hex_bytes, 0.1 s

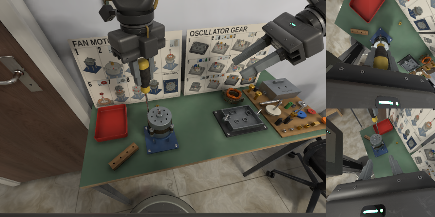R 195 192 298, -71 71 0, 1 0 100, 46. L -51 226 298, 0 100 0, 75 0 66, 29. Base. Head 0 50. Camera 508, 0 77 64, 100 0 0

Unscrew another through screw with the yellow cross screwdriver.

80080080080080080095680080080080180251EFEF800800800800800
